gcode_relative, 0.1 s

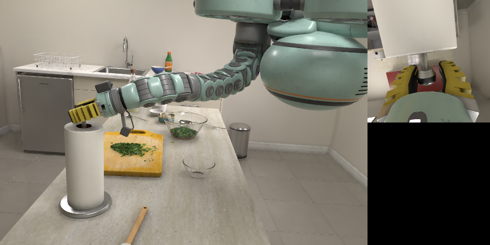R 326 640 274, 61 71 -35, -76 65 0, 41. Camera -409 993 504, 67 -68 -29, -70 -71 7

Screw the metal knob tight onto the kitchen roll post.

G91 G1 X-0.1 Y0.0 Z0.0 A0.0 B0.0 C0.0 S40.8
